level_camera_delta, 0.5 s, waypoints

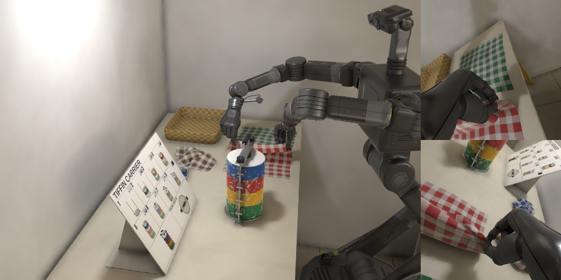R 99 868 1760, 0 100 0, -36 0 -93, 0, tips 17 38 123, 18 52 124, 6 45 63, -10 43 56, -22 42 51. L 328 869 1715, 1 100 0, 5 0 -100, 0, tips 15 -42 122, 21 -54 125, 5 -53 125, -12 -49 122, -28 -50 110. Base. Camera 954, 0 44 90, 100 0 0

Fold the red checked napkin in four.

R499500499500500500500t500518493i502484493m500500500r500500500l500500500 L500500500500500500500t502486494i499512495m500504499r500500500l500500500 B500500500
